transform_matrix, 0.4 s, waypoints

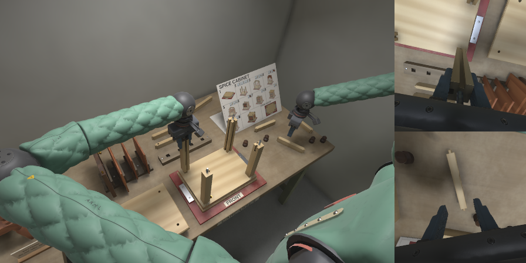R 559 -496 112, 0 0 -100, -39 92 0, 48. L 664 78 264, 1 0 -100, 0 100 0, 30. Base. Camera 128 357 998, 57 -36 -74, -53 -85 1
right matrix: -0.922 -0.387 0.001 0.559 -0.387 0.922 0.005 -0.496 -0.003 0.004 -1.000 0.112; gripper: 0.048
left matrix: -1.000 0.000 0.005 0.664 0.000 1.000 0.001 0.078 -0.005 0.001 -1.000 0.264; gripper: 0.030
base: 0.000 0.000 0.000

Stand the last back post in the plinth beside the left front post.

right matrix: -0.922 -0.387 0.001 0.559 -0.387 0.922 0.005 -0.496 -0.002 0.004 -1.000 0.112
left matrix: -1.000 0.000 0.005 0.666 0.000 1.000 0.001 0.079 -0.005 0.001 -1.000 0.262; gripper: 0.000
